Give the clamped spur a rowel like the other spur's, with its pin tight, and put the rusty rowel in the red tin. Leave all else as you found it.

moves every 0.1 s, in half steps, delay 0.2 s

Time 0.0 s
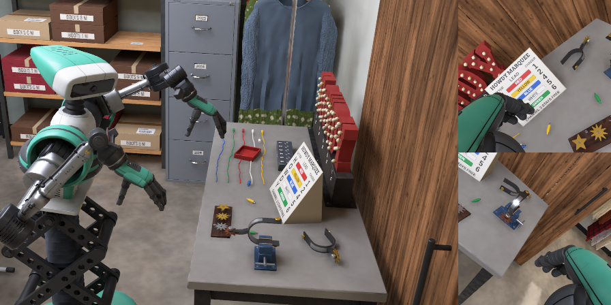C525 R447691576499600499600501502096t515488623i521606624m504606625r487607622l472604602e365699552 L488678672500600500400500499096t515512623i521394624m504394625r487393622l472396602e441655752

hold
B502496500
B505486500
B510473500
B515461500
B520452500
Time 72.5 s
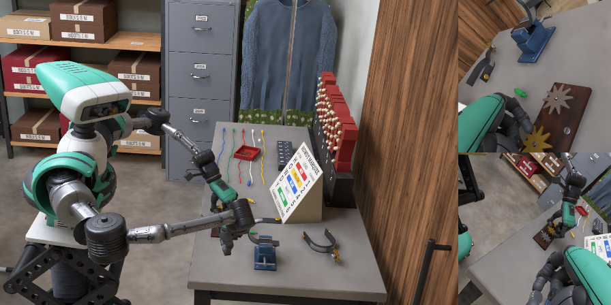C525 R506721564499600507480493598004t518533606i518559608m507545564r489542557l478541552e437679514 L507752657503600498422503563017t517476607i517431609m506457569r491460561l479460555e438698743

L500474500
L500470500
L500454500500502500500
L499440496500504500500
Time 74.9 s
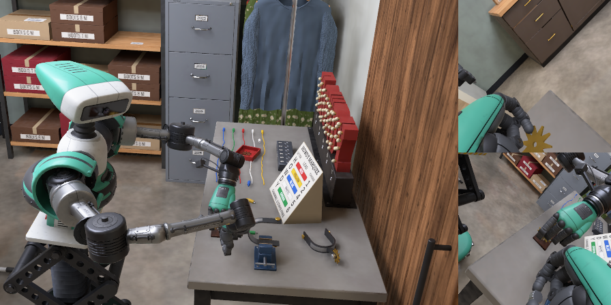C525 R506721564499600507480493598004t518533606i518559608m507545564r489542557l478541552e437679514 L499732610499600497529504596017t517476607i517431609m506457569r490459561l479459555e465696705

L521498482
L526500493
L517500498
L506500500
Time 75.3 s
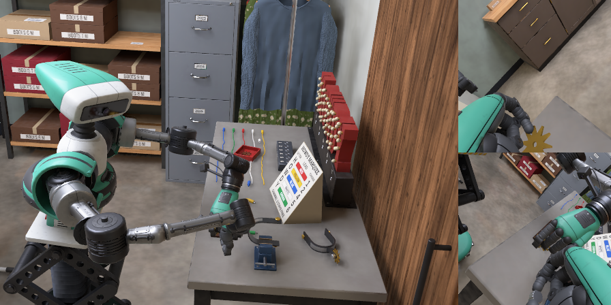C525 R506721564499600507480493598004t518533606i518559608m507545564r489542557l478541552e436679514 L502732603498600497533504594017t517476607i517431609m506457569r490459561l479459555e467696695

L500498500
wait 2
L503498500502500496500e501490502
L507498499502500493500e501488502
L510498499500500494500
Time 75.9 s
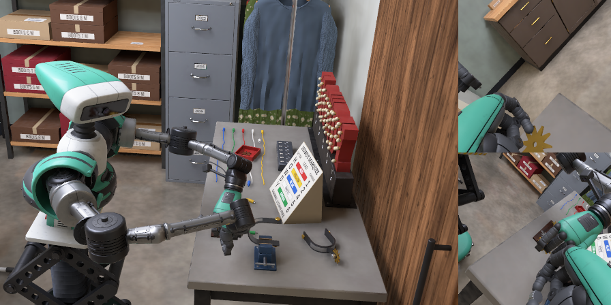C525 R506721564499600507480493598004t518533606i518559608m507545564r489542557l478541552e436679514 L504732602499600497532504595017t517476607i517431609m506457569r490459561l479459555e467695693

L508500501
L507498499
L507498499
hold
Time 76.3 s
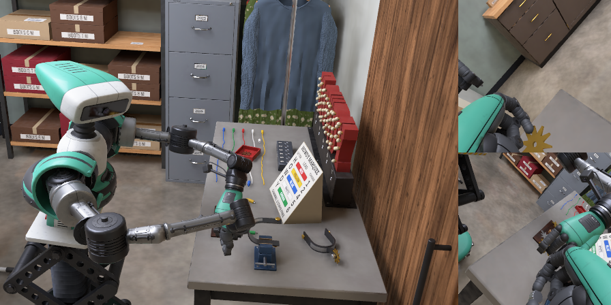C525 R506721564499600507480493598004t518533606i518559608m507545564r489542557l478541552e436679514 L506731602502600497533502595017t517476607i517431609m506457569r490459561l479459555e467694693

L501500502
hold
hold
L506500500
L513500500
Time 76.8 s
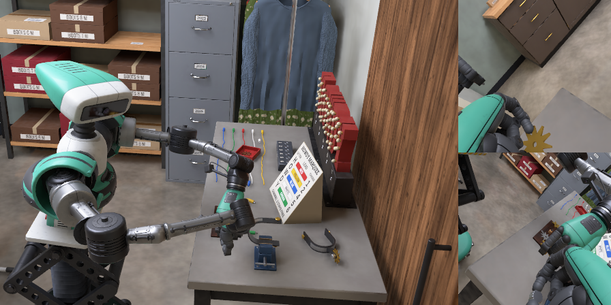C525 R506721564499600507480493598004t518533606i518559608m507545564r489542557l478541552e436679514 L507731602502600497533502595017t517476607i517431609m506457569r490459561l479459555e468694692

L517498498
L520498499
L517498498
L513500500
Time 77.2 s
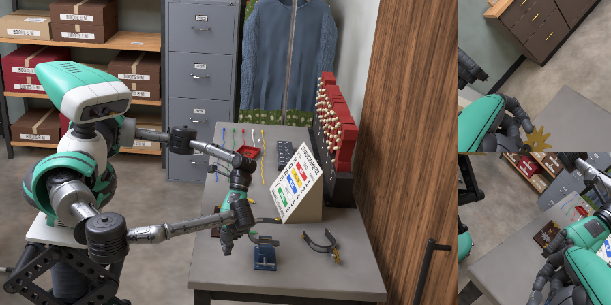C525 R506721564499600507480493598004t518533606i518559608m507545564r489542557l478541552e436679514 L509731602502600497533502595017t517476607i517431609m506457569r490459561l479459555e468693690

L507500499
hold
hold
hold
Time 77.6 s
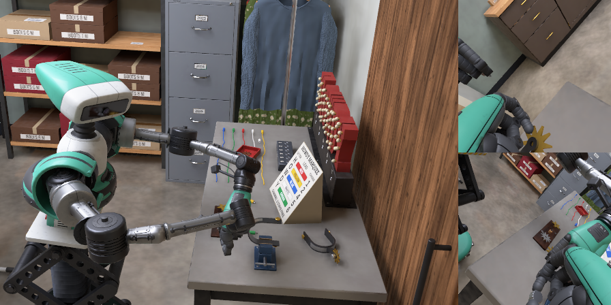C525 R506721564499600507480493598004t518533606i518559608m507545564r489542557l478541552e436679514 L512732602502600497533502595017t517476607i517431609m506457569r490459561l479459555e468693688

hold
Li501505498
L500500500t499500500i500501499m500500501r500500501l500501501
Lt499506502i499494501m500500503r500500502l501501503
Lt498510503i498489502m500500505r500499503l500502503
Lt498510502i498488502r500499503l501501503
Lt499506501i499493501r500500502l500500502
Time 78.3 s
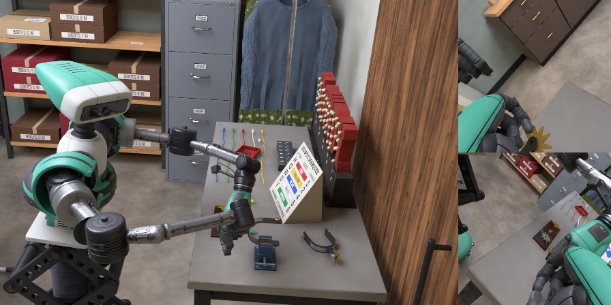C525 R506721564499600507480493598004t518533606i518559608m507545564r489542557l478541552e436679514 L512732602502600497533502595019t516477607i517430608m506457570r490459562l479460556e468693688

Lt500502500i500498500
Lr500501501l500500501
hold
Lr500501501
hold
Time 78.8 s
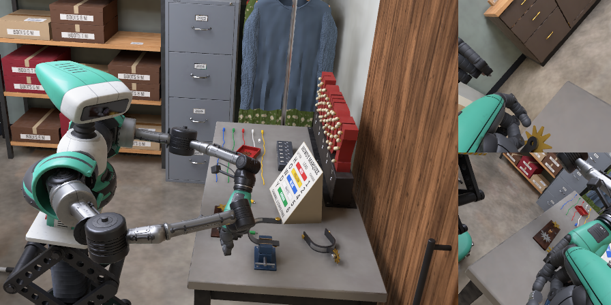C525 R506721564499600507480493598004t518533606i518559608m507545564r489542557l478541552e437679514 L512732602502600497533502595034t515487609i515419610m506457574r490460566l479461560e468693688

L498498501
L498490501
L500482500
L500474500
L500468503
L496460520500492500500
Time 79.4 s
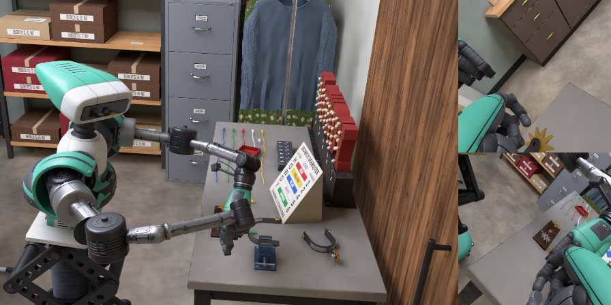C525 R506721564499600507480493598004t518533606i518559608m507545564r489542557l478541552e436679514 L512729602502600497533502595034t515487609i515419610m506457574r490460566l479461560e468692688

L491458539500484500500e497480558
L485466563500474500500
R500498506500498500500 L482476581501466502500
R501498520500488500500 L481484588500462503500
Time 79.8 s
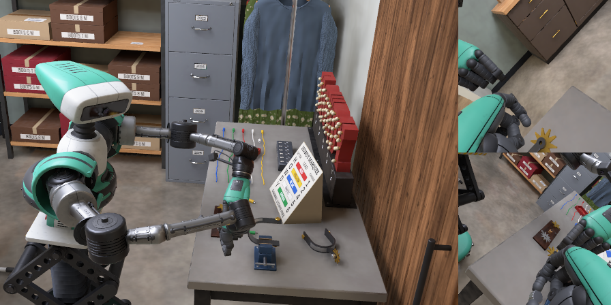C525 R506721564499600507480493598004t518533606i518559608m507545564r489542557l478541552e437679514 L511721607503600497525502597034t515487609i515419610m506457574r490460566l479461560e468689693

R504500536500478500500 L481486588500462503500
R505502546500470500500e543492532 L482488587503462503500
R506502550499466498500e545488538 L482486587503462503500
R506500550499464498500 L482486587500462503500
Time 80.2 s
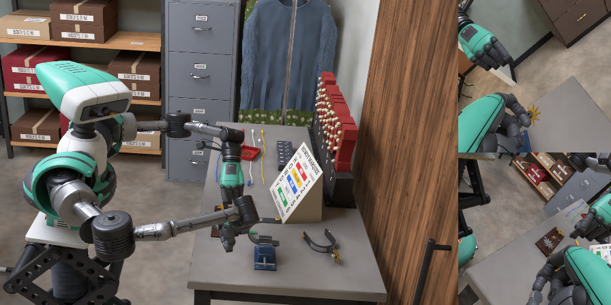C525 R507721569498600507470493595004t518533606i518559608m507545564r489542557l478541552e440679516 L507718626502600498498502600034t515487609i515419610m506457574r490460566l479461560e462689715

R506500550500466500500 L482484587500462503500
R506502550498466501500 L479488586503462503500e441486572
R506500550500464500500 L481486585503462503500e437482568
R506500550500464500500 L484486582501464502500
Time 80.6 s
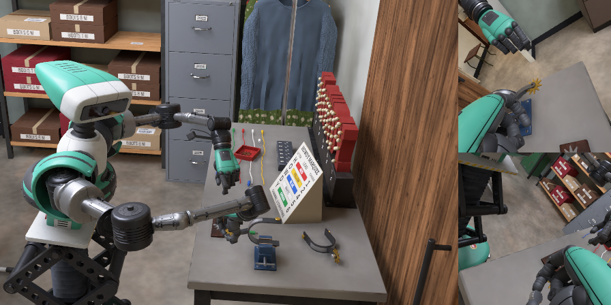C525 R508722581496600506444493583004t518533606i518559608m507545564r489542557l478541552e452678527 L502715646501600499466501594034t515487609i515419610m506457574r490460566l479461560e448686736

R506500550499466498500 L484486577501466502500
R505500551499466498500 L486490560501474502500
R505500551500466500500e535494562 L490492540501484502500
R506502550500466500500e533492566 L496496520501492502500
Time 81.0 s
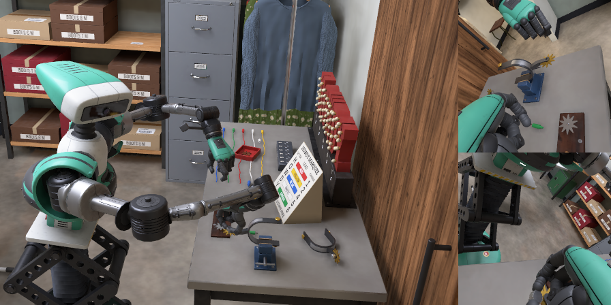C525 R509722590495600505427493568004t518533606i518559608m507545564r489542557l478541552e458678536 L499713661500600499446501584034t515487609i515419610m506457574r490460566l479461560e438684745

R508504549499466498500
R505512540499472498500
R502518530500480500500 L500500500
R502512514500490500500
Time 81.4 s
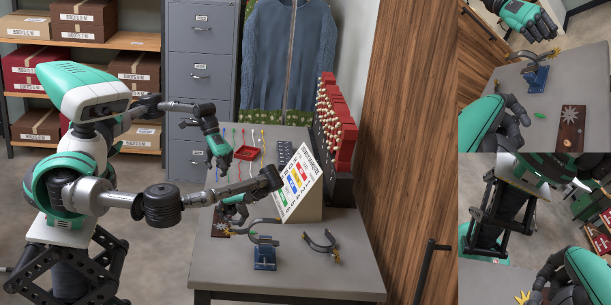C525 R511723601494600503412493548004t518533606i518559608m507545564r489542557l478541552e465677549 L499712665500600500442500581034t515487609i515419610m506457574r490460566l479461560e433684748

R501504504t499503498
hold
hold
R499508498
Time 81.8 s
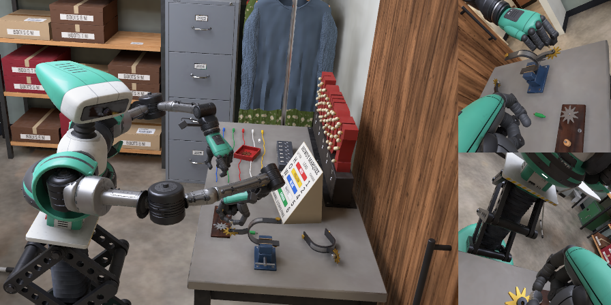C525 R511725604494600503409493542004t518533606i518559608m507545564r489542557l478541552e467678555 L499712665500600500442500581034t515487609i515419610m506457574r490460566l479461560e433684748

R499518498 L500500500
R499518498
R499514498
R500512500
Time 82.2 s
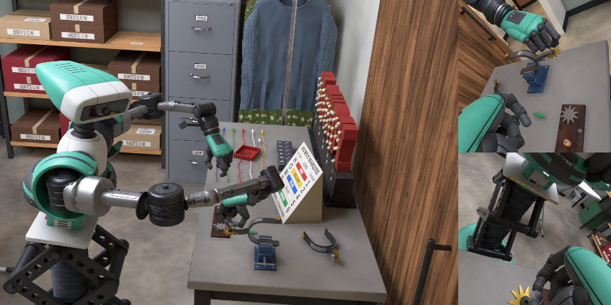C525 R511727603494600503410493542004t517533606i518559608m507545564r489542557l478541552e467679554 L499712665500600500442500581034t515487609i515419610m506457574r490460566l479461560e433684748

R500510500
hold
R500502500
hold
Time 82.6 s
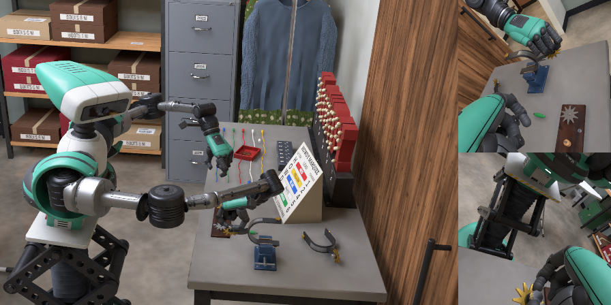C525 R511730603494600503410493542004t517533606i518559608m507545564r489542557l478541552e467681554 L499712665500600500442500581034t515487609i515419610m506457574r490460566l479461560e433684748

hold
hold
R500500503
R501502504500506500500
R501502502500518500500
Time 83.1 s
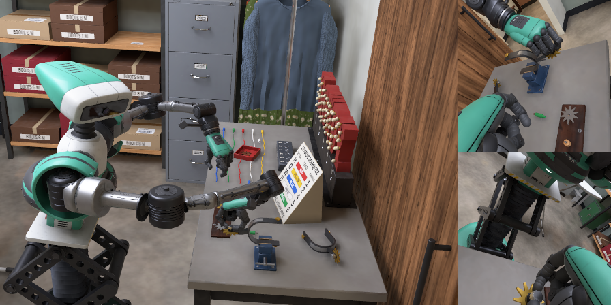C525 R511730603494600503410493542004t517533606i518559608m507545564r489542557l478541552e467681554 L499712665500600500442500581034t515487609i515419610m506457574r490460566l479461560e433684748

R503502500500552500500t500503498i501494497m500500499e477498446
R503502500500588500500t500504498i501493496
R502498499502608499500t500503498i501494497r500501499l501500499e443494388
R503500497503612500500t500504498i501493497
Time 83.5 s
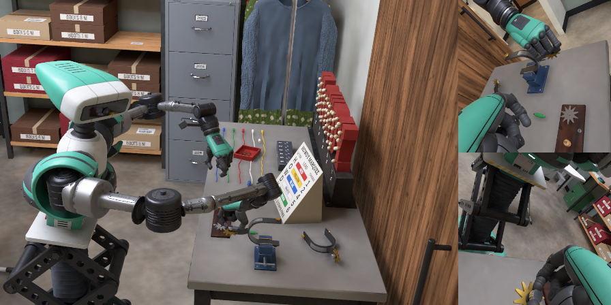C525 R511731604495600504423494564004t518534606i518559608m507545564r489542557l478541552e465681550 L499712665500600500442500581034t515487609i515419610m506457574r490460566l479461560e433684748

R503500497503612500500t500505498
R503500497503610500500t500506497i501492495e430482418
R502498496503602497500t500507497i502491495m500500499e435466437
R502500496502594499500i502490495
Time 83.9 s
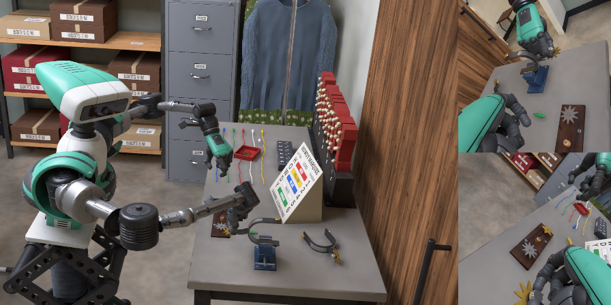C525 R511731604499600506492494600003t518534606i518559608m507545563r490543556l478541551e453680528 L498712665500600500442500581034t515487609i515419610m506457574r490460566l479461560e433684748

R502500496502586499500e461456473
R500500497502578499500
R500498497502574499500
R500500497502572499500e495462507
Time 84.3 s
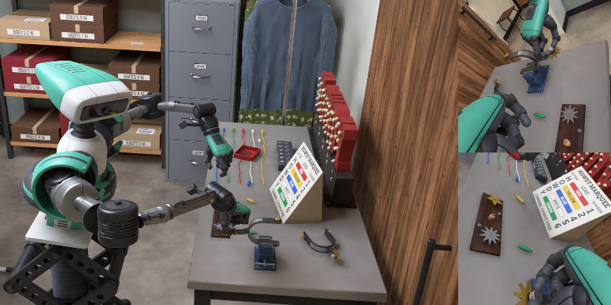C525 R511731603504600505560494580003t518534606i519559608m507545562r490543556l478541551e441670518 L498712665500600500442500581034t515487609i515419610m506457574r490460566l479461560e433684748

R499500496502576499500
R499498496502578499500
R500500497502588499500e535482538
R499500498500600500500
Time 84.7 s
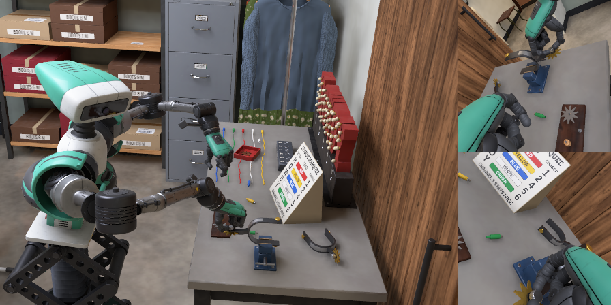C525 R511731603506600503590493544003t518534606i518559608m507545562r490543556l478541551e441665520 L499712665500600500442500581034t515487609i515419610m506457574r490460566l479461560e433683748

R497498497503608500500e561474580
R496498498503612500500
R496498498500612500500e561488598
R494498500498610501500
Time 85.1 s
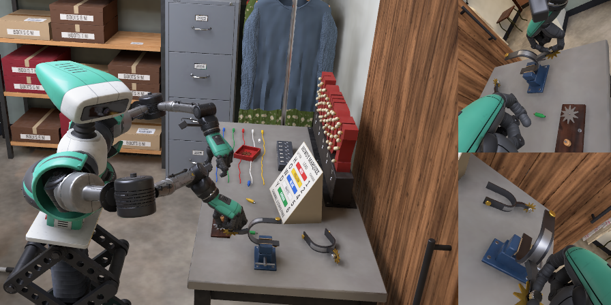C525 R511731603507600499596493473003t518534606i519558608m507545562r490543556l478541551e451661531 L499712665500600500442500581034t515487609i515419610m506457574r490460566l479461560e433684748

R494498500500590500500t500504498i501495497
R494498500500556500500t500500499i500499500e521506546
R494498500500524500500t500499500i500501500
R494498500500508500500t500498500i500501500
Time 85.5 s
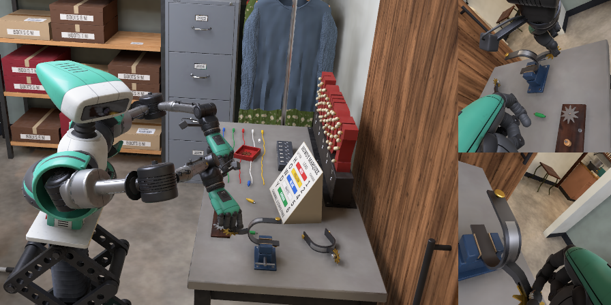C525 R511731603504600494556493417003t518534606i519559608m507545562r490543556l478541551e462661550 L499712665500600500442500581034t515487609i515419610m506457574r490460566l479461560e433683748

Rt500498500i500502499
Rt500497500i500502499
Rt499495500i499506499m500499504r500498503l500500502
Rt499497500i499507499m500499506r500499503l500499503
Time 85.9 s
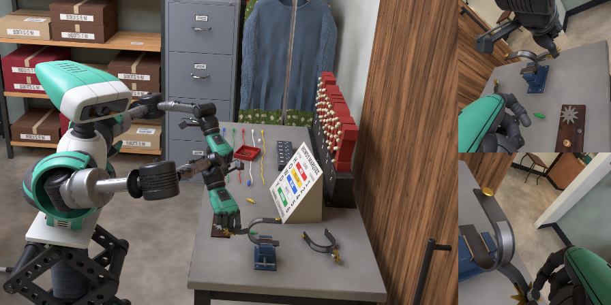C525 R510730603504600494550493413007t518531606i518562609m507545562r490543556l478541551e463661553 L499712665500600500442500581034t515487609i515419610m506457574r490460566l479461560e433683748

R500500500500498500500i499504499m500500507r500498507l501498506
R502500499500470500500i499500500m500500506r500500504l501498505
R503498497500428500500i500499500m500500505r500500504l500500503
R502498496500398500500i500499500m500499504r500500502l500500502e454490413
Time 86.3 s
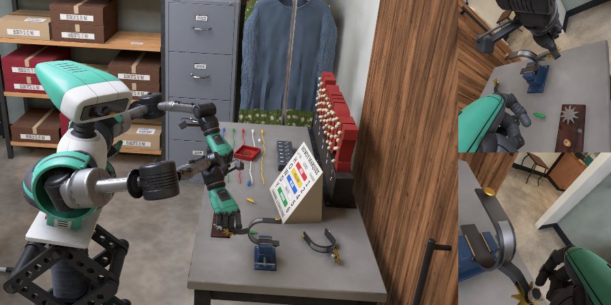C525 R510731603504600494552493415014t517528606i517568607m507544569r490541561l479540556e463661553 L499712665500600500442500581034t515487609i515419610m506457574r490460566l479461560e433683748

R502498496499388498500r500500502l500500502
R500498497499388498500e435512400
R502500499500388500500r500499501
R503498500500394500500r500499501e438522424
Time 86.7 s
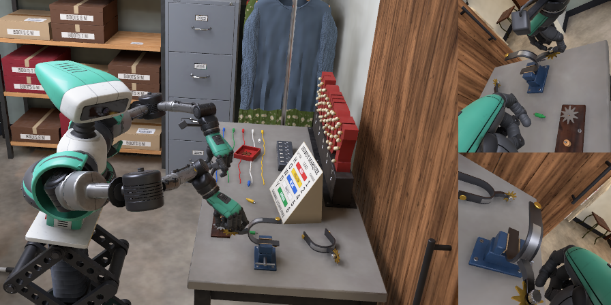C525 R511731603506600497595493470012t517528606i517567608m507543574r490541564l478539559e455660537 L499712665500600500442500581034t515487609i515419610m506457574r490460566l479461560e433683748

R502498499500404500500
R500498500502412499500r500500501
R500500500503420500500r500500501
R504498499503426500500
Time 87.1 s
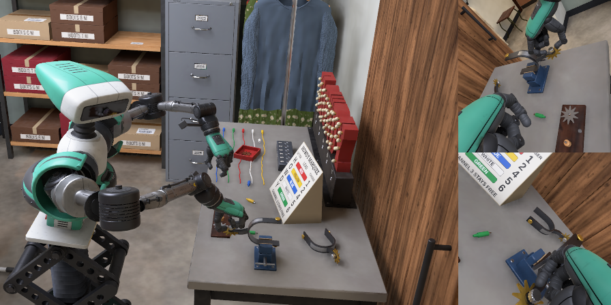C525 R511731603506600501591494542012t517528606i517567608m507543574r490540565l478539559e443664522 L499712665500600500442500581034t515487609i515419610m506457574r490460566l479461560e433684748

R506496500502430499500
R504498502500426500500e516558500
R501498502501418502500e530576511
R500500500501412502500t500503500i500497500e541574526
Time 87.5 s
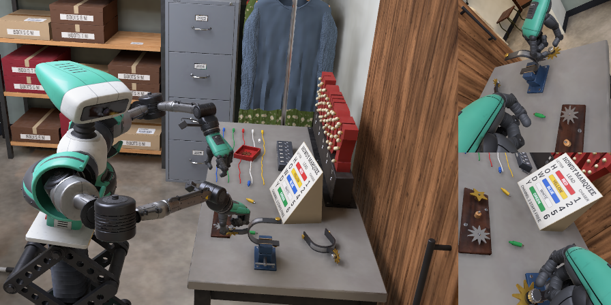C525 R511730603505600505556494582012t517528606i517567608m507543574r490540566l478539559e441668518 L499712665500600500442500581034t515487609i515419610m506457574r490460566l479461560e433684748

R500498503501402502500t500505500i500495500
R500500503501392502500
R500498506500386500500i500495500
R500498506498386501500i500495500e570502606
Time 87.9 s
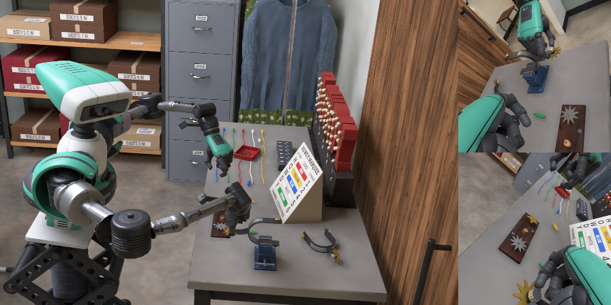C525 R511730603500600506493494600007t517531606i518563608m507543574r490540566l478539559e449682524 L499712665500600500442500581034t515487609i515419610m506457574r490460566l479461560e433684748

R498498504498388501500t500501500i500501500
R498498501497396500500t500499499i500498499
R498498501497428500500t501503498i501495497m500500498r500500497l501500498
R498498501496474501500t501506497i502491496m500500497
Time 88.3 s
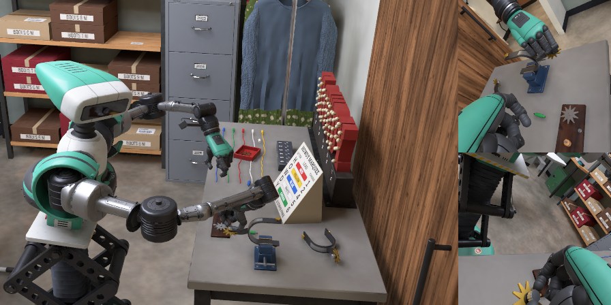C525 R511730604495600506423492563005t517533606i518561608m507543574r490540566l478539559e463684544 L499712665500600500442500581034t515487609i515419610m506457574r490460566l479461560e433684748

R500500497497536500500t501507497m500500497r500500497l501501497e488494465
R500500497497584500500t500507497m500500497r500500497
R500500494500608500500t500506498i500494498m500500497l501500498
R499502496501614502500t501507497i500493497m500500497r500500497l500500498e432500387
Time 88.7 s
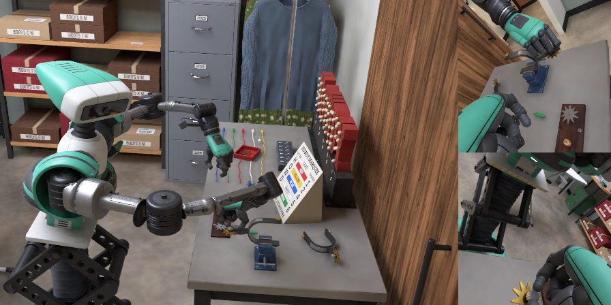C525 R511730604495600504421493562003t517533606i519559607m507543571r490540563l479540556e466684550 L499712665500600500442500581034t515487609i515419610m506457574r490460566l479461560e433684748

R499502496503616500500t502508496i501492496m500500497l500500498
R500502497502612499500i502491496m500500497r500501497l500500498
R499502496502606499500m500500497r500501497l500501498e434478433
R499502496503600500500t502508496m500500497l500501498
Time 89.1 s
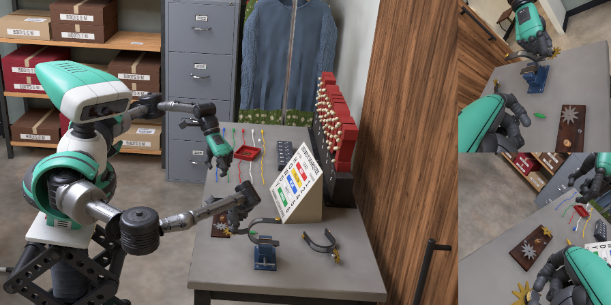C525 R511730604500600506491494599003t517533606i518559607m507543567r490540560l479540554e453683529 L499712665500600500442500581034t515487609i515419610m506457574r490460566l479461560e433683748

R497504497503592500500
R496504498502584499500m500501498r500501498l500501499
R496504498500582500500
R496504498500586500500
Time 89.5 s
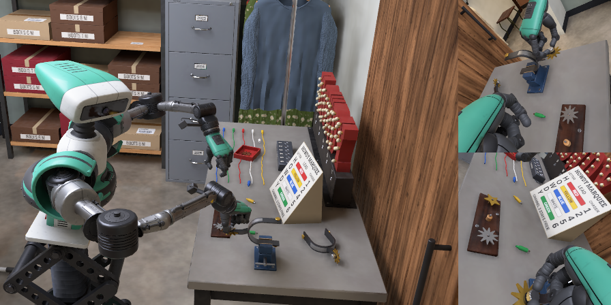C525 R511730603504600505556493582003t517534606i519559608m507543564r490541557l478541552e442679518 L499712665500600500442500581034t515487609i515419610m506457574r490460566l479461560e433684748

R497504500500588500500
R497504500502594499500
R496504501502604499500
R496502501500612500500e568484570
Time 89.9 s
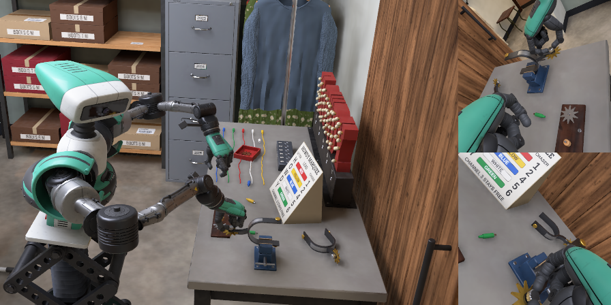C525 R511730603506600502594494534003t517534606i519560608m507544563r490542556l478542551e442675518 L499712665500600500442500581034t515487609i515419610m506457574r490460566l479461560e433684748

R497502503500614500500
R497502503499614498500e571492598
R497502503497614500500e561484605
R497502503498596501500t501505498i500495498r500501500e544470597
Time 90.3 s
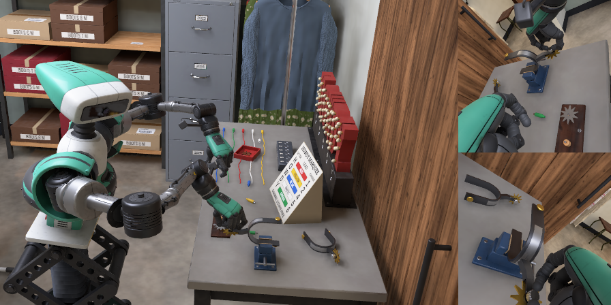C525 R511730603506600498590494457003t517534606i519559608m507544563r490542556l478542551e455673531 L499712665500600500442500581034t515487609i515419610m506457574r490460566l479461560e433684748

R497502503497560500500t500501500i500499500r500500499e523474564
R498502501499508498500t500499500i500501500r500499500e501470520
R500502497500448500500t500498500i500502500r500499500e477472464
R500500497500406500500t500497500i500502500
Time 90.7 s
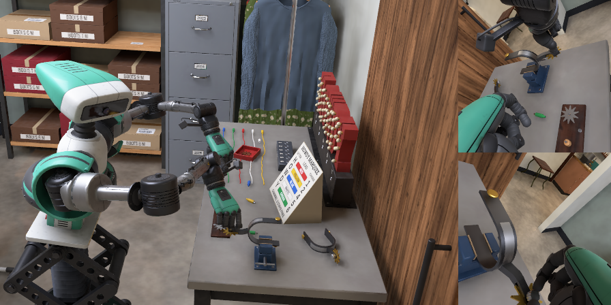C525 R510730603504600494556493417004t517534606i519560608m507544563r490542556l478542551e463667549 L499712665500600500442500581034t515487609i515419610m506457574r490460566l479461560e433684748

R500500497499390498500t500496501i500502500
R503498497499386498500t500495500i499505500m500499504r500500503l500499501
R503498497500386500500t500497500m500499507r500499503l501498505
R502498499500390500500m500499508r500499507l500499503
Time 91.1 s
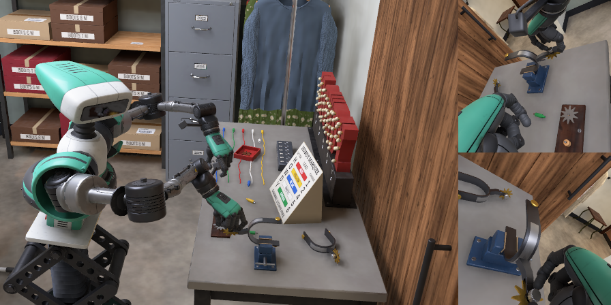C525 R510730603506600498594493466009t517530606i519563608m507544563r490541556l478542551e456666536 L499712665500600500442500581034t515487609i515419610m506457574r490460566l479461560e433684748

R503498500502398499500m500500506l501498503e445516442
R503498500502406499500m499501504r500499503l501498503
R503496500502414499500m499501503r500500502
R504496499502420499500r500500502l500500502
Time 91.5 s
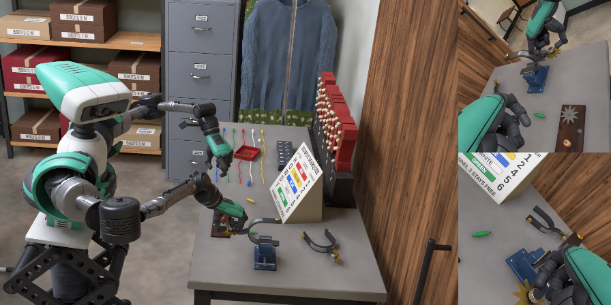C525 R511731603505600502591494541013t517527606i518567608m507543572r490540563l479539556e443670520 L499712665500600500442500581034t515487609i515419610m506457574r490460566l479461560e433684748

R504498499502420499500m500500501
R504498502502418499500r500500502l500500501e518538508
R503498503503414500500l500500501e530558519
R500500503501408502500t500505501i500495500l500500501
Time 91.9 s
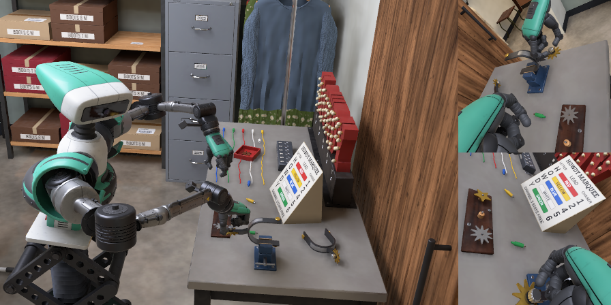C525 R511730603504600505553494585013t517527606i518567608m506544574r490540565l479539558e441674517 L499712665500600500442500581034t515487609i515419610m506457574r490460566l479461560e434684748

R498502501500398500500
R501500504500390500500t500504500i500495500
R501500504498388501500i501495500
R498500504498388501500t500501500e571500608
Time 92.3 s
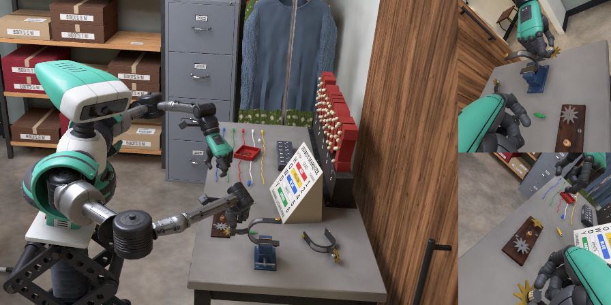C525 R511730603500600507487493599007t517532607i518563608m506544574r490540566l479539559e450683525 L499712665500600500442500581034t515487609i515419610m506457574r490460566l479461560e433683748

R497498503497386500500t500501500i500499500
R498496501497404500500t500500499i500498498
R498496501497440500500t501503497i501495497m500500498r500500498l500501499
R499498498497472500500t501507496i502491496m500500497r500500497l501500497
